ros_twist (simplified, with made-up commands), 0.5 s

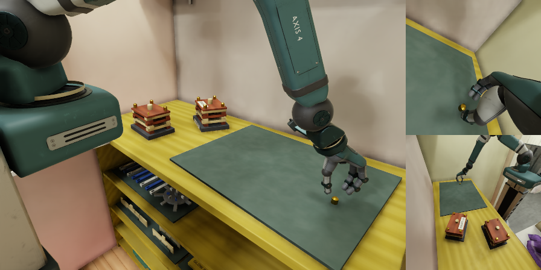R 472 -438 54, 0 0 -100, 67 -74 0, 34, tips 15 22 124, 24 71 126, 7 71 125. Base. Camera -106 -461 424, 72 55 -42, 60 -80 -1

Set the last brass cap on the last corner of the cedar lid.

twist: {linear: {x: 0.001, y: 0.001, z: -0.050}, angular: {x: 0.00, y: 0.00, z: 0.00}}
gripper: {position: 0.023}
thumb: {thumb_x: 0.000, thumb_y: 0.010, thumb_z: 0.001}
index: {index_x: -0.001, index_y: -0.013, index_z: 0.000}
middle: {middle_x: 0.000, middle_y: -0.010, middle_z: 0.000}
cmd_vel: {linear: {x: 0.000, y: 0.000}, angular: {z: 0.000}}
